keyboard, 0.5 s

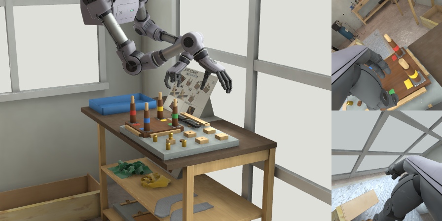R 207 481 2085, 0 100 0, 93 0 -36, 96, tips 15 -12 123, 26 105 124, 5 106 125, -16 106 122, -40 102 103. L 41 625 2782, 0 100 -1, 87 0 49, 43, tips 15 -18 124, 23 -76 125, 5 -76 125, -11 -40 66, -27 -38 59. Base. Camera 1716, 0 27 96, 100 0 0

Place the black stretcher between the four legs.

L> x1 B 27 23 0.0
